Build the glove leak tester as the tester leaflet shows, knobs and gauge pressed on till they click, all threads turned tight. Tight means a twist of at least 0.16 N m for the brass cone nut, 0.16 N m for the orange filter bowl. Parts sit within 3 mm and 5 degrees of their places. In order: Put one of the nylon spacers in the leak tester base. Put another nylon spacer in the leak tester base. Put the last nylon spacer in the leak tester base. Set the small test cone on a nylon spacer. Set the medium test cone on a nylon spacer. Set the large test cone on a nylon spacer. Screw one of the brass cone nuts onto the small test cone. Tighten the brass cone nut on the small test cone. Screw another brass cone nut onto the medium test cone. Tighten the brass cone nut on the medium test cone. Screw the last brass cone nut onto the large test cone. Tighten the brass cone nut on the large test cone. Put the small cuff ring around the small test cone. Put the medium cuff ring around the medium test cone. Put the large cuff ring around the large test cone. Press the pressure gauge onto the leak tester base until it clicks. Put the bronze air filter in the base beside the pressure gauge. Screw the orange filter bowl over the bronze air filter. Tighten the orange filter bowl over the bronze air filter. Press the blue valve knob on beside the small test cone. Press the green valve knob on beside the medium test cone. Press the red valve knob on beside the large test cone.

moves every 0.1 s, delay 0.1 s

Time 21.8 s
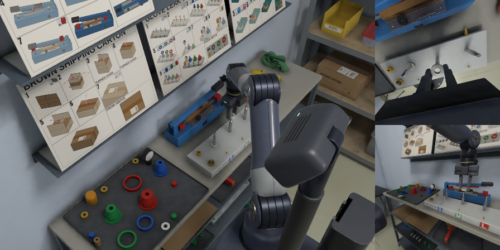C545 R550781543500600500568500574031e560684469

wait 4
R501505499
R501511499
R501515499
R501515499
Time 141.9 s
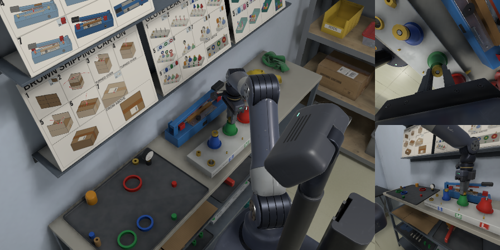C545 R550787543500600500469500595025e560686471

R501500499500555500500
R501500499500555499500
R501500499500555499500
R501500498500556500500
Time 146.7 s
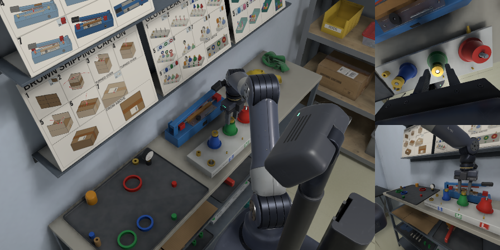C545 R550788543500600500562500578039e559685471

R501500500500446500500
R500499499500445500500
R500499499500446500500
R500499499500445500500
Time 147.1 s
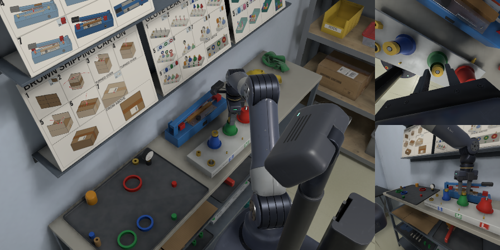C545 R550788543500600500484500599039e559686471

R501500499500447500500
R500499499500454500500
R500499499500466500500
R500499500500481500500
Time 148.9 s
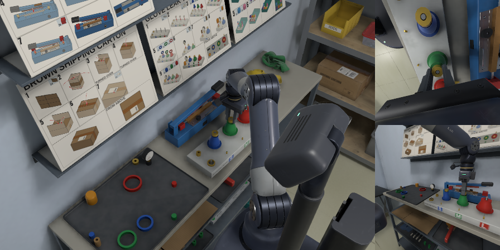C545 R550788543500600500426500567025e560686471

R501500499500554499500
R501500499500555500500
R501500499500554500500
R501500499499555499500
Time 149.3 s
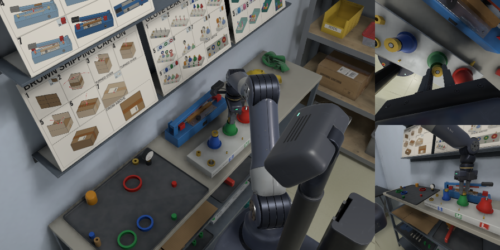C545 R550788543500600500486500599025e560686471

R501500499499554500500
R501500499500555500500
R501500499500554500500
R500500498500554500500
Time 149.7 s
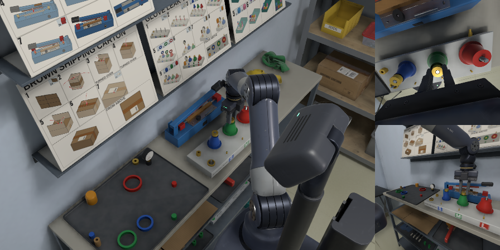C545 R550788543500600500572500570025e560686471

R500500498499554500500
R500500498499555500500
R501500498500555500500
R500500498500555500500
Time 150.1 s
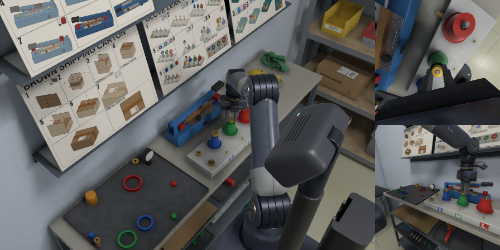C545 R550788543500600500600500494025e560686471

R500500498499554500500
R500500498499554500500
R500500498500554500500
R500500498500555500500
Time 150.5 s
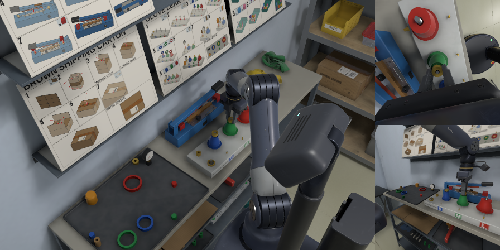C545 R550788543500600500564500423025e560686471

R500500499499554500500
R500500499499554500500
R500500499500554500500
R500500499500554500500
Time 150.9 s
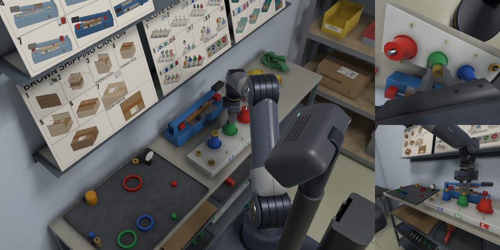C545 R550788543500600500497500400025e559686471

R500500499500555500500
R500500499500554500500
R500500499500544500500
R500500499500534500500
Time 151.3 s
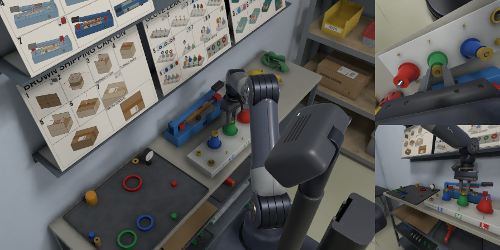C545 R550788543500600500421500439025e559686471

R500500499500520500500
R500500499500508500500
hold
hold
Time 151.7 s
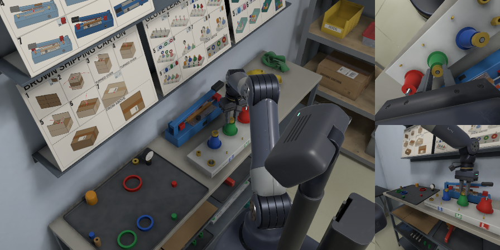C545 R550788543500600500409500458026e559686471

R500499499500502500513
hold
hold
hold
hold
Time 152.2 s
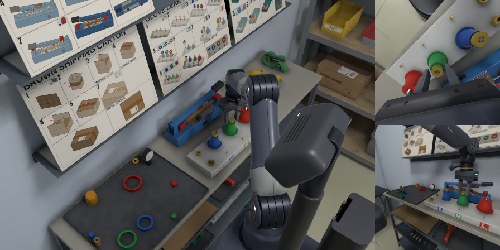C545 R550788543500600500409500460039e559686471

hold
R500493499500499500500
R498487497499496500500
R493487491498489499500
R488491486498480499500
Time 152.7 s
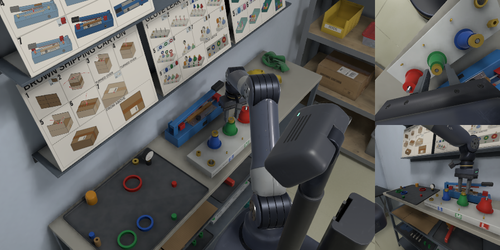C545 R549785542500600499410500455039e559685470

R483492480497472498500
R481493476496467497500
R479492476497465496500
R479492476497465496500
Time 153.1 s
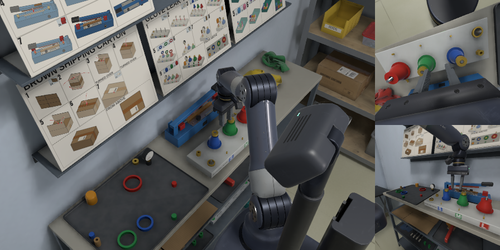C545 R542781533505600496438500421039e556681465

R480491476497465495500
R481492477498466495500
R480492477499466495500
R479491477499465495500
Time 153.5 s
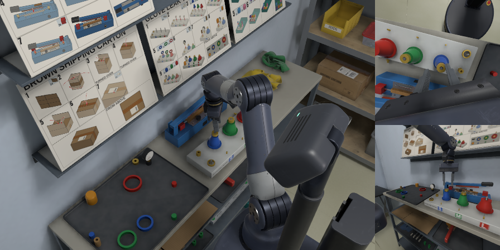C545 R534778524514599498480500402039e550677458

R479491478500465496500
R479492478501464496500
R479492478502464495500
R478491479502465495500
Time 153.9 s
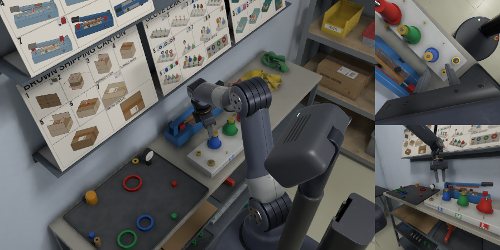C545 R523774513521597510541500409039e547672448

R477492480503466496500
R476493481503466497500
R473496482503465498500
R469499485504466498500
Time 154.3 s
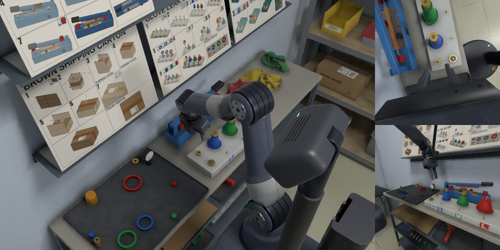C545 R513771505518595525581500442039e546668437

R464503489505465498500
R459507492505465499500
R455510496504465500500
R451513498505464500500
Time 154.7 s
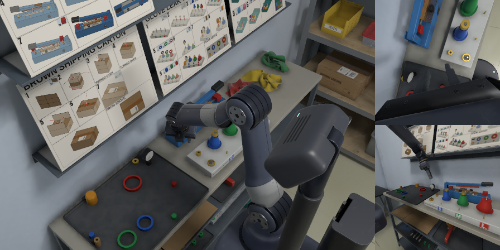C545 R498773500506593536599500484039e543667432

R450514499505465501500
R450514498504466502500
R449514498504465503500
R449515498504466504500
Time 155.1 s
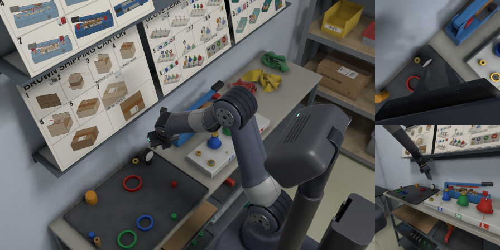C545 R473780499481590540590499544039e535671435

R454515501504471504500
R459517505503477504500
R468519512502487504500
R475521516501495502500
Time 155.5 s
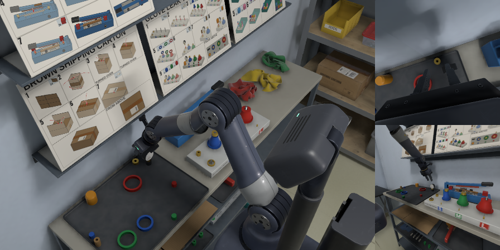C545 R454787500462587533565499576039e526678441

R483523514498499499500
R489526510496500496500
R495525506494501494500
R499521502494501494500
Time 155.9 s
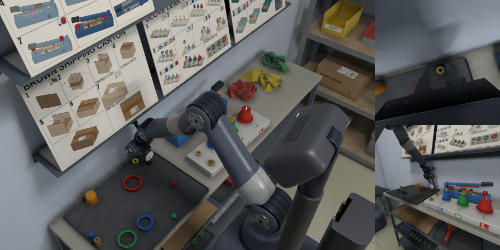C545 R446798505465589529563500577039e517688449

R500516501495500495500
R501512501496500495500
hold
R501501499
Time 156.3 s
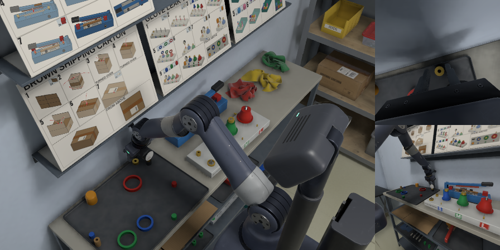C545 R446805506473593523564500577039e512694453

hold
hold
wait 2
R502499501
hold
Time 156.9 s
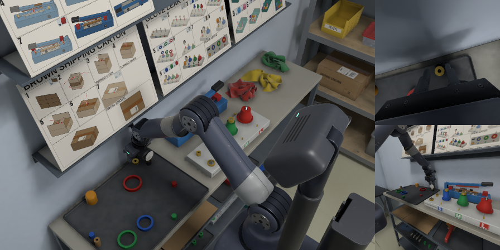C545 R446805505473593523564500577039e512695453

hold
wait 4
R501503499498500498500
R502507499497500496500
R502510498496500495500
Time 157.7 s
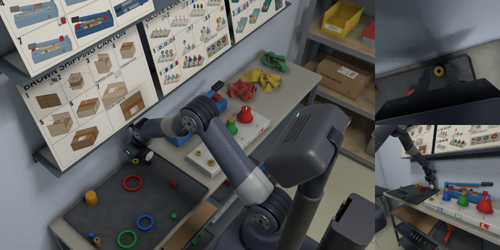C545 R446806506474594522564500577039e512695453

R502510498496500495500
R502509498496500496500
R503509498497500497500
hold
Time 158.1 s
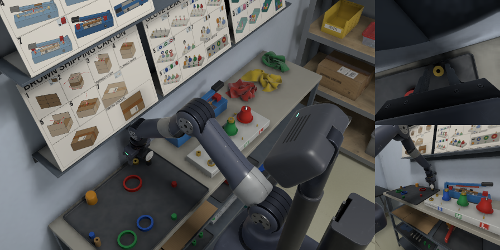C545 R446810505480596517564500577039e509699455

R502501500
R501500500500500500477
hold
hold
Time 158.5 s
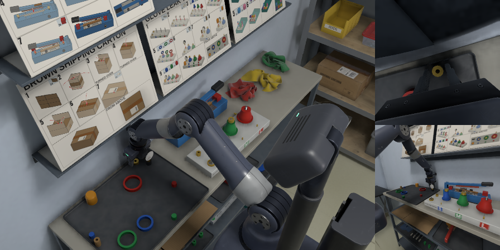C545 R447812505482597515564500577039e509701456

hold
hold
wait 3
R501493500501500501500
R501487500502500503500
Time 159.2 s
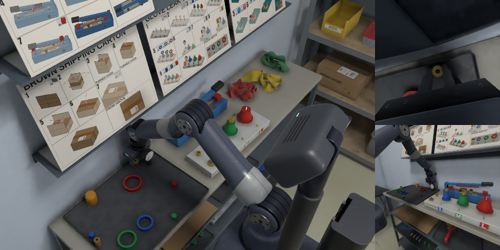C545 R447812505482597515564500577025e508701456

R500485500504500505500
R499485501505500506500
R500483501506500508500
R501480500507500509500
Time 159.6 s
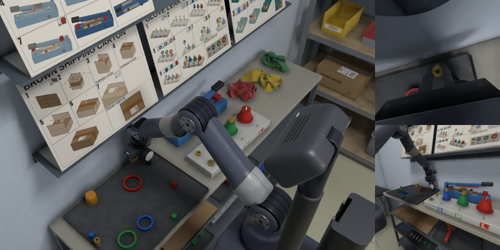C545 R447806505476595520564500577025e511696453

R502475498508500509500
R504470496508500509500
R510471493506500507500
R515474489503500504500
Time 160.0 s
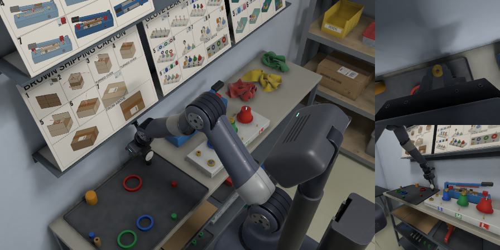C545 R447798505465589529564500577025e517687448

R521477488500498500500
R527480490499495498500
R533486500498489498500
R536493511498484498500
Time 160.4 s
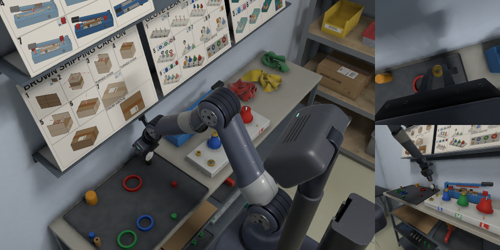C545 R456786500460586531561500579025e527678443

R540495520498480497500
R544496524498477496500
R545496525499476497500
R546496525499476497500
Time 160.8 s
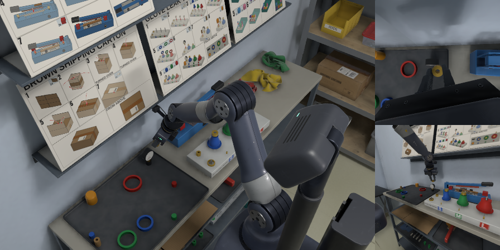C545 R473783507457589516536500593025e537675448

R546496524500476497500
R545497524500476496500
R546497525500476496500
R547496525501476496500
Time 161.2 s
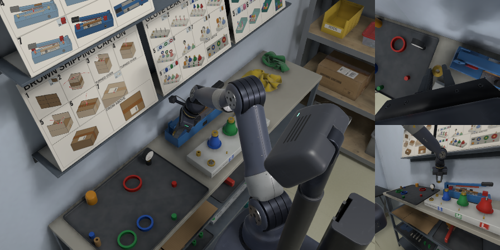C545 R490782517458591502505500600025e545678457

R547496525501476497500
R546496525501476497500
R547497526501475497500
R547497526502476497500
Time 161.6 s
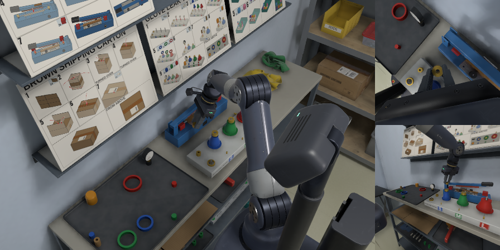C545 R513780530465593487464500593025e552683467

R546496525502477497500
R547496526502476497500
R547496526503476497500
R546497526503476497500
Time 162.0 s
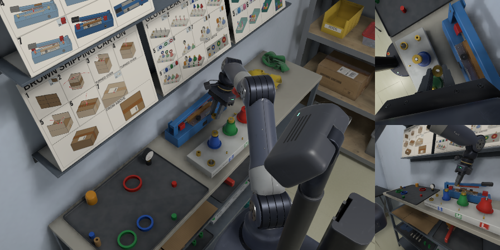C545 R534779542476595478433500574025e558692477

R546496526503476498500
R546496526503476498500
R544496525503478498500
R541497523503480499500
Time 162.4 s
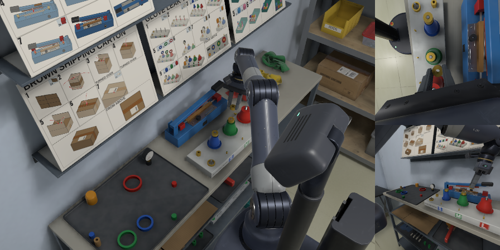C545 R552777552486596476413500549025e565703486

R531498517503484500500
R520498511502489499500
R509498506
R503499501
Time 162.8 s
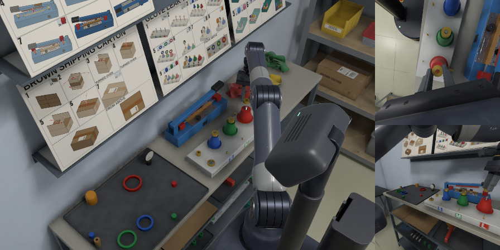C545 R568776562495597477402500522025e569713492

hold
hold
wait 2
R499499499
hold
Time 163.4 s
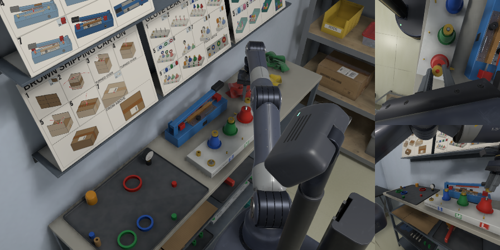C545 R569776563495597477402501521025e569714492

R499499498
hold
hold
R500499499
